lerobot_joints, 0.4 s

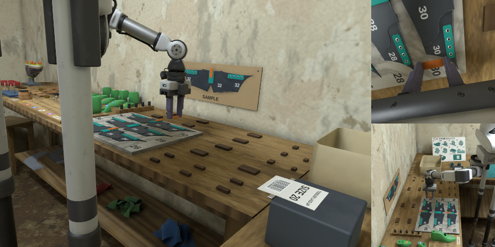R joints -62 110 104 127 82 67 -142, 627 10 74, 1 0 -100, 99 -15 1, 39. Torso joints 636. Base. Camera -149 -526 280, 82 52 -24, 54 -84 6
{"j1.pos": -61.7, "j2.pos": 109.8, "j3.pos": 103.8, "j4.pos": 126.6, "j5.pos": 81.8, "j6.pos": 67.4, "j7.pos": -142.1, "grip.pos": 35, "t1.pos": 636.1, "forward.pos": 0.0, "left.pos": 0.0, "turn_left.pos": 0.0}

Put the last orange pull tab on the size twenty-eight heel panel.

{"j1.pos": -78.7, "j2.pos": 107.0, "j3.pos": 102.1, "j4.pos": 128.9, "j5.pos": 84.1, "j6.pos": 70.2, "j7.pos": -128.6, "grip.pos": 26, "t1.pos": 635.4, "forward.pos": -0.1, "left.pos": 0.2, "turn_left.pos": 0.0}
